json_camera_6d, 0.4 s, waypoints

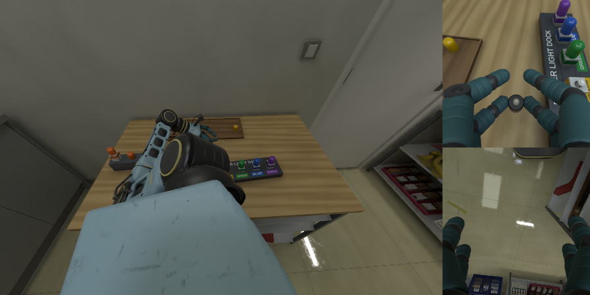R 396 349 147, 0 68 73, -27 -71 65, 112, tips 19 -66 131, 19 66 131, -19 66 131, -19 -66 131. L -43 -38 698, 77 31 56, 19 73 -66, 14, tips 19 15 131, 19 -15 131, -19 -16 132, -19 16 131. Base. Head 74 47. Camera 618, 0 -68 -73
{"right": {"position": [0.396, 0.349, 0.147], "rotation": [-0.962, 0.199, -0.186, -0.272, -0.706, 0.654], "gripper": 0.112, "thumb": [0.019, -0.066, 0.131], "index": [0.019, 0.066, 0.131], "middle": [-0.019, 0.066, 0.131], "ring": [-0.019, -0.066, 0.131]}, "left": {"position": [-0.043, -0.038, 0.698], "rotation": [0.608, -0.615, -0.502, 0.188, 0.726, -0.662], "gripper": 0.014, "thumb": [0.019, 0.015, 0.131], "index": [0.019, -0.015, 0.131], "middle": [-0.019, -0.016, 0.132], "ring": [-0.019, 0.016, 0.131]}, "base": [0.000, 0.000, 0.000], "head": [1.295, 0.825]}

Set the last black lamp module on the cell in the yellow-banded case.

{"right": {"position": [0.396, 0.349, 0.147], "rotation": [-0.962, 0.200, -0.185, -0.272, -0.707, 0.653], "gripper": 0.112, "thumb": [0.019, -0.066, 0.131], "index": [0.019, 0.066, 0.131], "middle": [-0.019, 0.066, 0.131], "ring": [-0.019, -0.066, 0.131]}, "left": {"position": [0.003, 0.020, 0.653], "rotation": [0.607, -0.457, -0.650, -0.168, 0.726, -0.667], "gripper": 0.014, "thumb": [0.019, 0.015, 0.131], "index": [0.019, -0.015, 0.131], "middle": [-0.019, -0.008, 0.129], "ring": [-0.019, 0.008, 0.129]}, "base": [0.000, 0.000, 0.000], "head": [1.292, 0.824]}
